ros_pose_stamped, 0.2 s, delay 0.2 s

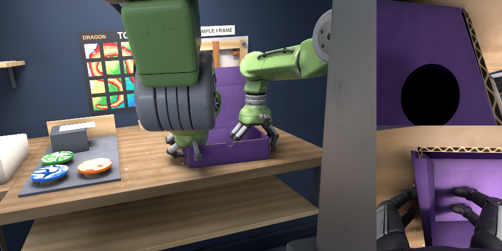R 562 -103 0, 1 3 -100, 0 100 3, 46, tips 18 -30 130, 18 32 130, -18 30 131, -18 -30 131. L 598 105 16, 71 8 -70, -6 100 6, 6, tips 18 13 125, 18 -9 123, -18 -9 126, -18 12 127. Base. Camera -223 229 320, 95 -16 -26, -18 -98 -6
right_pose: {position: {x: 0.5617, y: -0.1034, z: 0.0000}, orientation: {x: -0.001, y: 1.000, z: 0.014, w: 0.005}}
right_gripper: {position: 0.0459}
right_thumb: {thumb_x: 0.0185, thumb_y: -0.0302, thumb_z: 0.1302}
right_index: {index_x: 0.0184, index_y: 0.0317, index_z: 0.1304}
right_middle: {middle_x: -0.0184, middle_y: 0.0304, middle_z: 0.1307}
right_ring: {ring_x: -0.0184, ring_y: -0.0304, ring_z: 0.1309}
left_pose: {position: {x: 0.5983, y: 0.1053, z: 0.0157}, orientation: {x: -0.015, y: 0.922, z: 0.039, w: 0.385}}
left_gripper: {position: 0.0059}
left_thumb: {thumb_x: 0.0184, thumb_y: 0.0130, thumb_z: 0.1252}
left_index: {index_x: 0.0184, index_y: -0.0089, index_z: 0.1231}
left_middle: {middle_x: -0.0184, middle_y: -0.0095, middle_z: 0.1259}
left_ring: {ring_x: -0.0184, ring_y: 0.0121, ring_z: 0.1269}
base: {forward: 0.0000, left: 0.0000, turn_left: 0.000}

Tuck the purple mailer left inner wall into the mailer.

right_pose: {position: {x: 0.5594, y: -0.1042, z: -0.0090}, orientation: {x: 0.000, y: 1.000, z: 0.007, w: 0.001}}
right_gripper: {position: 0.0515}
right_thumb: {thumb_x: 0.0185, thumb_y: -0.0301, thumb_z: 0.1302}
right_index: {index_x: 0.0184, index_y: 0.0375, index_z: 0.1345}
right_middle: {middle_x: -0.0184, middle_y: 0.0325, middle_z: 0.1326}
right_ring: {ring_x: -0.0184, ring_y: -0.0301, ring_z: 0.1308}
left_pose: {position: {x: 0.5966, y: 0.1075, z: 0.0023}, orientation: {x: -0.013, y: 0.915, z: 0.033, w: 0.402}}
left_gripper: {position: 0.0071}
left_thumb: {thumb_x: 0.0184, thumb_y: 0.0140, thumb_z: 0.1252}
left_index: {index_x: 0.0184, index_y: -0.0098, index_z: 0.1234}
left_middle: {middle_x: -0.0184, middle_y: -0.0104, middle_z: 0.1260}
left_ring: {ring_x: -0.0184, ring_y: 0.0132, ring_z: 0.1270}
